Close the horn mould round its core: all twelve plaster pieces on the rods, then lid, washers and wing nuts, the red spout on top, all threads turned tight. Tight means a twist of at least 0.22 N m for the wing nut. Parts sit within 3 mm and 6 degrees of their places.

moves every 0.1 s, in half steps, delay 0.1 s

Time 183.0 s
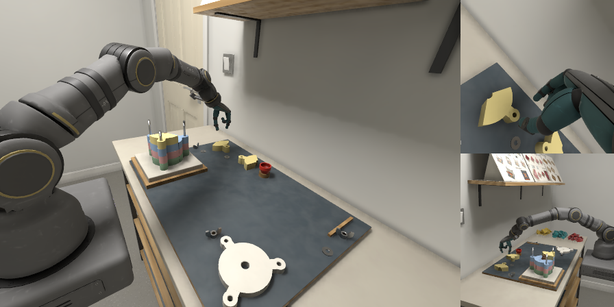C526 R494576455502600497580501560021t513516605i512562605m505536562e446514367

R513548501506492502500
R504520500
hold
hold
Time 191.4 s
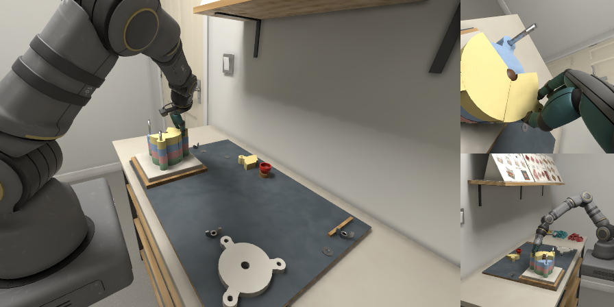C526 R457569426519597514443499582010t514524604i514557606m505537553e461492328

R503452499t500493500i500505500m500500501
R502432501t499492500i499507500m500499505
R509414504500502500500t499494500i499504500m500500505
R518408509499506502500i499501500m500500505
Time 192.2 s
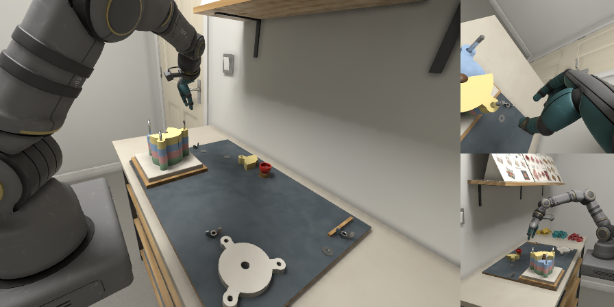C526 R466544431518598510452500588021t513516604i512563606m505537561e456488327

R637490556496554509500m500500501
R640516547496558509500
R632548529498562510500
R623576508499562513500
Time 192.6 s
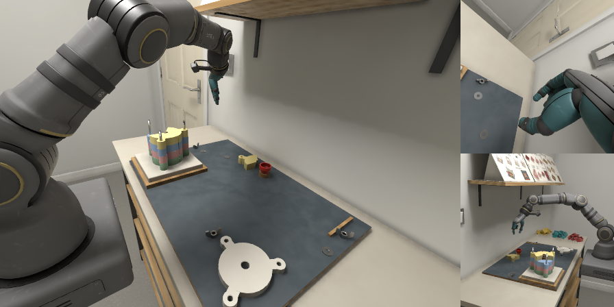C526 R487542439514599503479500598021t513516604i512563606m505537562e460496340

R606602487502560511500
R590618470503558510500
R571628459503554510500
R557632451503548510500
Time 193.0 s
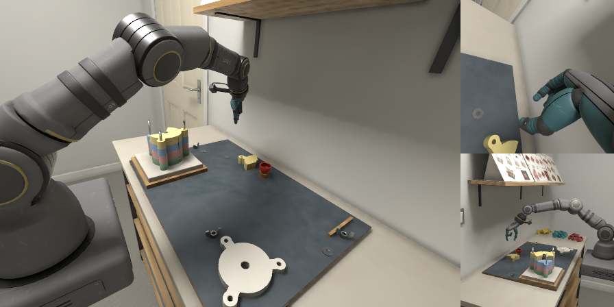C526 R508562438505600499522500598021t513516604i512563606m505537562e464504345

R543620454502538507500
R532600461503528503500
R518570475501518503500
R509542486
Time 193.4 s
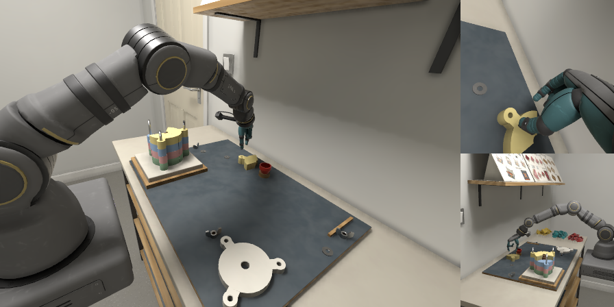C526 R516583430500600500544500590021t513516604i512563606m505537562e467507344

R502520494
hold
R501500498
hold
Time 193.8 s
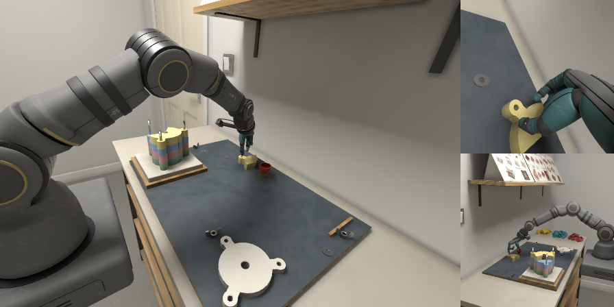C526 R516587429500600500546501589021t513516604i512563606m505537562e467508345

hold
R500506500
R500514500
R498528499
R498534499
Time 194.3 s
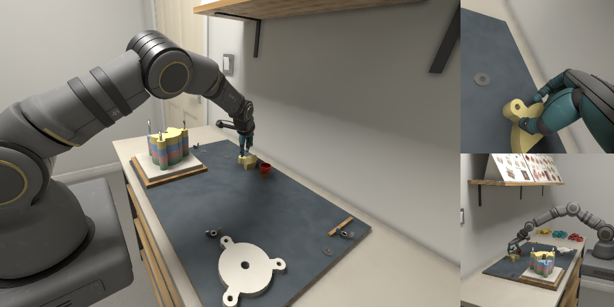C526 R516588429500600500546500589021t513516604i512563606m505537562e468509345

R498534499
R498526499
hold
hold
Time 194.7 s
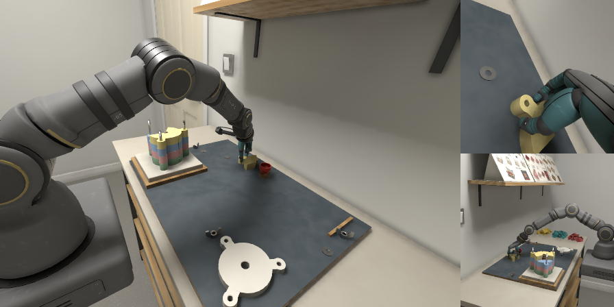C526 R516594429500600499546501589021t513516604i512563606m505537562e468511346

R501500498
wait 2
R500502500t499505500i500494500
R500504500
R502504501i500493499
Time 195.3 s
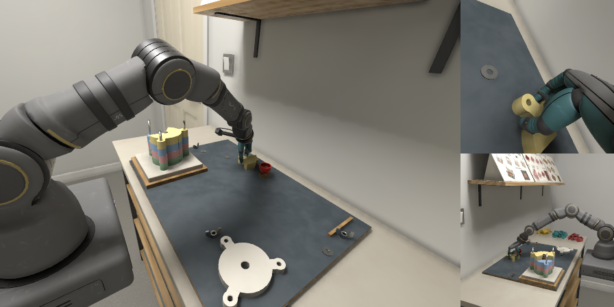C526 R516595429500600500546501589018t513518604i512560606m505537562e469512346

Rt500504500i500493499
Rt500504500i500494500
Rt500504500i500501500
Rt501504499i501495499
Rt502516495i503483494m500500498
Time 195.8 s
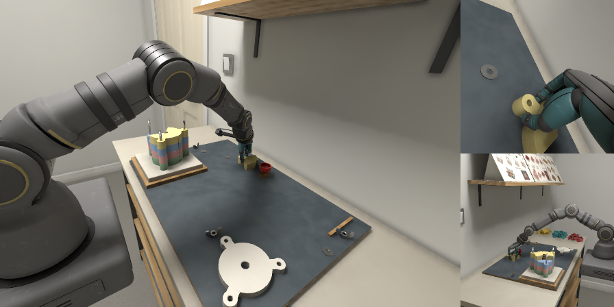C526 R516595429500600499546501589011t512523605i513555606m505537562e469512347

Rt503526490i505473488m500500497
Rt503529487i505471485
R498488499t504530487i506470485m500500497
R496474500t503530487
R488448508501500498500m500500497
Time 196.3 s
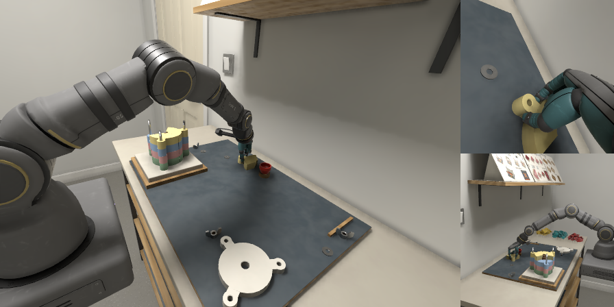C526 R516595429500600499546501589008t513525604i513553605m505537559e469512347

R477424515i506471485
R458398527499500497500e465450497
R442384536499500497500t504530486m500500498e454446502
R424376542497498497500
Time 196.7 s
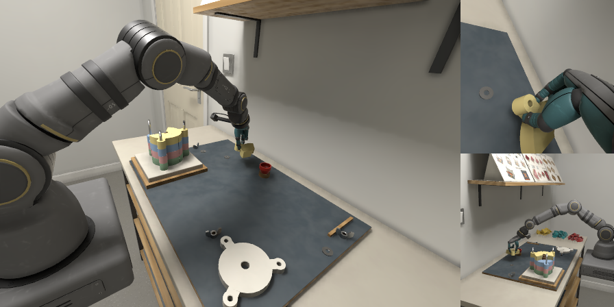C526 R511580433501600500546500589008t513524604i513552605m505537556e464505346

R413376542497498497500
R402382540498498495500m500500498
R393392534
R381406525498498495500
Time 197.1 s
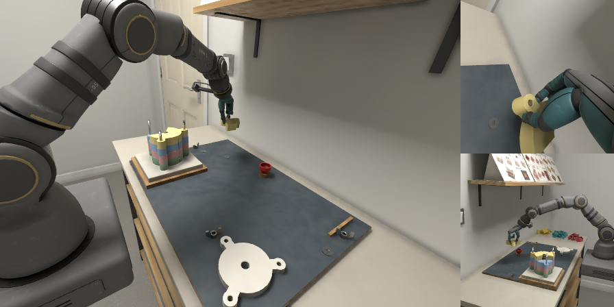C526 R494558441504600498545500589008t513524604i513552605m506537554e453495347

R371422517497498497500
R362446503496498494500
R357468488
R356488467498498495500
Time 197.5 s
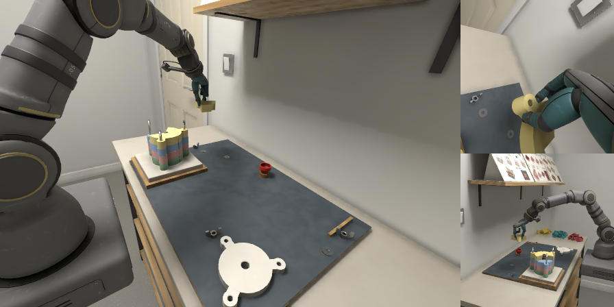C526 R470545444507600497544500590008t513524604i513552605m506537553e440487346

R361504449497498497500
R367516432497498497500
R381524425
R405526430497500497500
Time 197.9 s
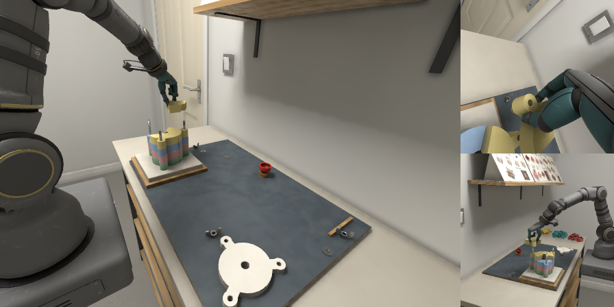C526 R447546436510599496543499590008t513524604i513552605m506537553e428480337

R431526444
R460522465
R481514482
R494506493
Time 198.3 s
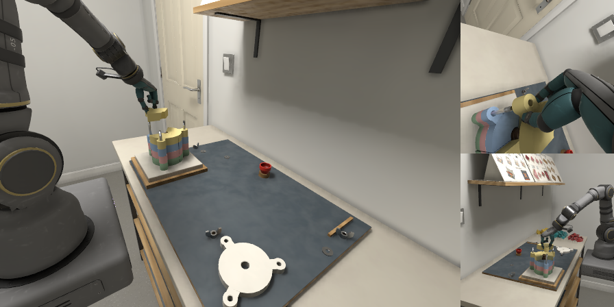C526 R432551425511599495543499590008t513524604i513552605m506537553e422477329

hold
hold
hold
R504500500500498500500
R504504501500496500500
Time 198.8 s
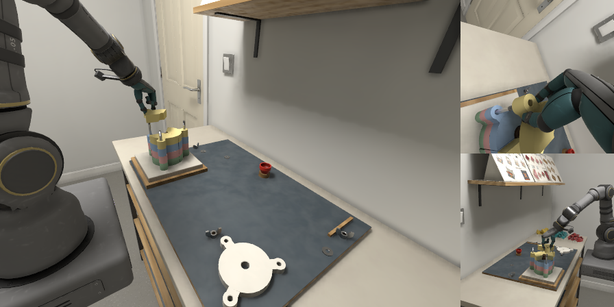C526 R431552424511599495543500590008t513524604i513552605m506537553e422477329

R504512501498494499500
R502520501498494499500
R503530499
R501536498
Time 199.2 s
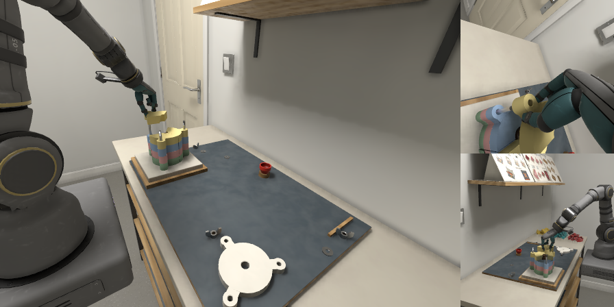C526 R431554425512599494541501591008t513524604i513552605m506537553e422477330

R501536498
R500528500
hold
R501506498
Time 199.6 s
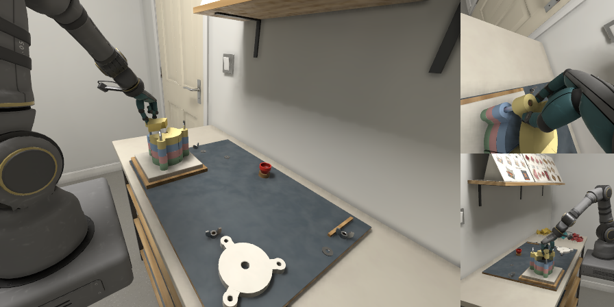C526 R431560425512599494540501592008t513524604i513552605m506537553e423478332

hold
hold
Rt502530487m500501499
hold
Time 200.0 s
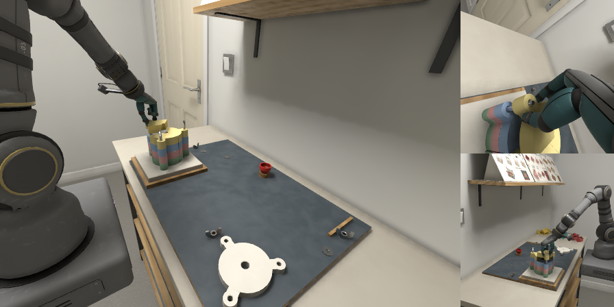C526 R431561425512599494540501592008t513524604i513552605m506537553e423478333

R503502499
R503508499
R503520499
R503530499
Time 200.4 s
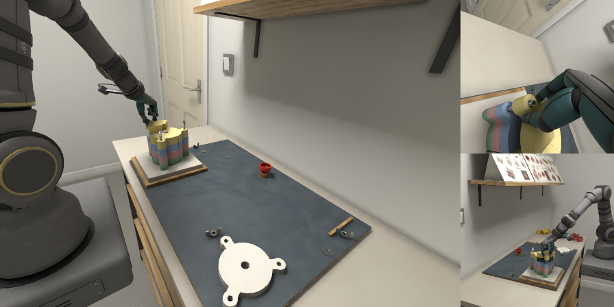C526 R431562425512599494540501592008t512524604i513552605m506538552e423478333

R503532499
R501526498
R501514498
hold
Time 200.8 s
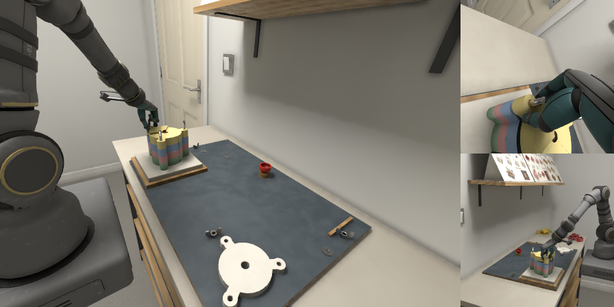C526 R431568425512599494540501592008t512524604i513552605m506538552e424479336

hold
hold
R503496499501504498500
R503496499501508498500
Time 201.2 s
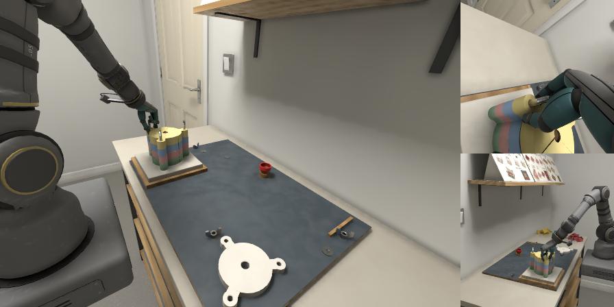C526 R431568425512599494540501592008t512524604i513552605m506538552e424479336

R501498498500508500500
hold
hold
hold
